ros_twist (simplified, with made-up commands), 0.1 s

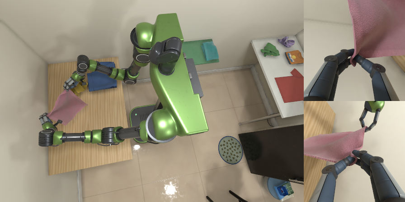R 622 -194 426, 78 55 -31, 25 18 95, 0, tips 0 -7 145, 12 3 146, -12 4 147. L 766 -20 426, 40 -85 -34, -15 31 -94, 0, tips 0 4 145, 12 -5 147, -12 -3 146. Base. Camera 204 294 1524, -14 -27 -95, -98 18 9

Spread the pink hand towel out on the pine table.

right_twist: {linear: {x: 0.000, y: 0.000, z: 0.000}, angular: {x: 0.00, y: 0.00, z: 0.00}}
right_gripper: {position: 0.000}
right_thumb: {thumb_x: 0.000, thumb_y: 0.000, thumb_z: 0.000}
right_index: {index_x: 0.000, index_y: 0.000, index_z: 0.000}
right_middle: {middle_x: 0.000, middle_y: 0.000, middle_z: 0.000}
left_twist: {linear: {x: 0.000, y: 0.000, z: 0.000}, angular: {x: 0.00, y: 0.00, z: 0.00}}
left_gripper: {position: 0.000}
left_thumb: {thumb_x: 0.000, thumb_y: 0.000, thumb_z: 0.000}
left_index: {index_x: 0.000, index_y: 0.000, index_z: 0.000}
left_middle: {middle_x: 0.000, middle_y: 0.000, middle_z: 0.000}
cmd_vel: {linear: {x: 0.000, y: 0.000}, angular: {z: 0.00}}
